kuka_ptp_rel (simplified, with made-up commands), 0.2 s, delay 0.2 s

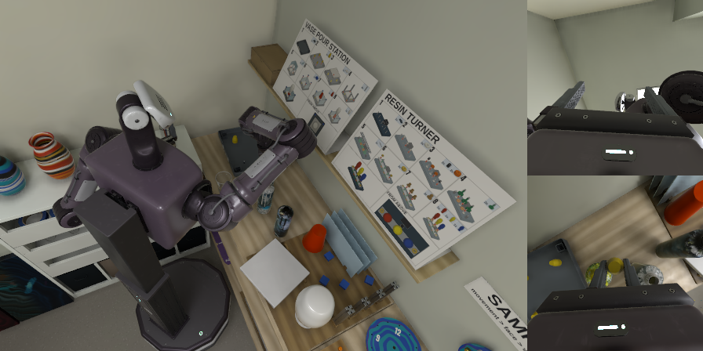R joints 123 19 -128 103 -76 7 42, 515 -185 224, 23 -35 -91, -84 -55 0, 29. L joints -43 12 -13 136 7 89 98, 231 185 429, 0 0 100, -95 32 0, 110. Torso joints 821. Base. Camera -259 -504 1174, 57 27 -78, 53 -84 9

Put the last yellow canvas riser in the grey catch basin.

R: PTP_REL {A1 -1.34, A2 -3.73, A3 0.69, A4 -4.24, A5 4.36, A6 -1.32, A7 -10.86}
R: GRIP(0.0)
L: PTP_REL {A1 0.10, A2 0.17, A3 -0.16, A4 0.00, A5 -0.01, A6 -0.08, A7 -0.23}
